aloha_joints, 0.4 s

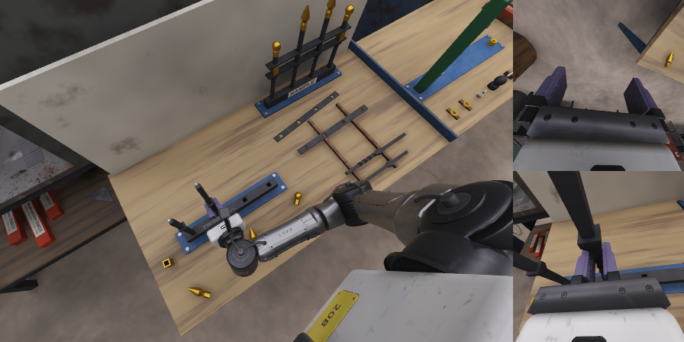R joints 11 20 -70 109 -56 -85 -96, 397 -62 178, 94 -20 -28, -21 -98 0, 15. L joints -23 59 18 126 62 -100 23, 304 461 273, 0 0 -100, 0 -100 0, 94. Torso joints 507. Base. Head -45 69. Camera 200 -39 851, 26 -26 -93, -71 -71 0
[-0.405, 1.035, 0.308, 2.203, 1.087, -1.740, 0.400, 1.00, 0.200, 0.348, -1.220, 1.907, -0.972, -1.482, -1.677, 0.16, 0.507, 0.000, 0.000, 0.000, -0.783, 1.196]

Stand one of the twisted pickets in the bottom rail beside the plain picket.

[-0.404, 1.035, 0.308, 2.203, 1.087, -1.740, 0.400, 1.00, 0.198, 0.345, -1.222, 1.897, -0.978, -1.478, -1.668, 0.00, 0.507, 0.000, 0.000, 0.000, -0.780, 1.196]
